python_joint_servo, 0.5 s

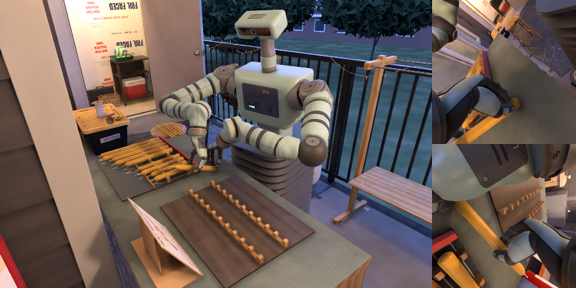R joints 79 34 -60 105 85 -97 17, 508 -12 930, 41 -37 -83, 15 93 -34, 15, tips 12 26 104, 16 53 105, 3 53 105. L joints 71 44 -65 121 85 -69 14, 392 -12 889, 18 2 -98, 3 100 3, 8, tips 13 -29 105, 18 -49 105, 3 -50 105. Torso joints 218. Base. Camera 1080 711 1468, -63 -64 -44, -70 71 -4
right.servo_j([1.371, 0.602, -1.052, 1.827, 1.479, -1.691, 0.305])
right.gripper.move(0.015)
right.move_thumb(0.012, 0.026, 0.104)
right.move_index(0.016, 0.053, 0.105)
right.move_middle(0.003, 0.053, 0.105)
left.servo_j([1.234, 0.763, -1.141, 2.110, 1.482, -1.200, 0.243])
left.gripper.move(0.008)
left.move_thumb(0.013, -0.029, 0.105)
left.move_index(0.018, -0.049, 0.105)
left.move_middle(0.003, -0.050, 0.105)
torso.move(0.218)
base.move(0.000, 0.000, 0.000)

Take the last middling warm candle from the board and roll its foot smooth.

right.servo_j([1.052, 0.731, -0.787, 1.926, 1.443, -1.218, -0.211])
right.gripper.move(0.000)
right.move_thumb(0.015, 0.044, 0.097)
right.move_index(0.016, 0.039, 0.100)
right.move_middle(0.004, 0.048, 0.102)
left.servo_j([1.560, 0.525, -1.375, 1.945, 1.643, -1.604, 0.747])
left.gripper.move(0.000)
left.move_thumb(0.012, -0.032, 0.104)
left.move_index(0.018, -0.049, 0.106)
left.move_middle(0.004, -0.048, 0.106)
